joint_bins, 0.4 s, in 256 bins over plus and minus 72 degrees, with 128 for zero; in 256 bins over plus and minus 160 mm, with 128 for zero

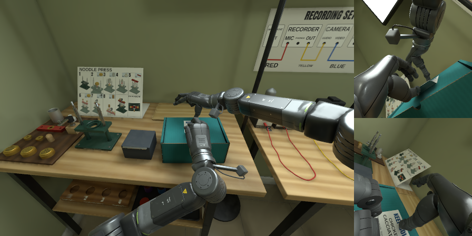R joints 106 19 -113 63 -5 22 109, 672 34 158, 27 48 -83, 42 72 55, 96, tips 16 -6 123, 23 104 125, 6 106 125, -10 40 66, -21 39 60. L joints 42 -1 -57 105 -57 -81 54, 553 -15 150, 85 22 -49, -49 -4 -87, 18, tips 15 -30 124, 24 -63 125, 6 -63 125, -10 -40 66, -21 -39 60. Torso joints 245. Base. Head 6 29. Camera 125 8 492, 82 9 -56, 11 -99 -1

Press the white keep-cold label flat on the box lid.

128 128 128 128 128 128 128 255 128 128 128 128 128 128 128 128 128 128 128 128 128 128 128 127 130 128 133 128 127 126 63 128 131 128 128 125 128 128 124 128 128 128 128 128 128 128 128 128 128 128 128 128
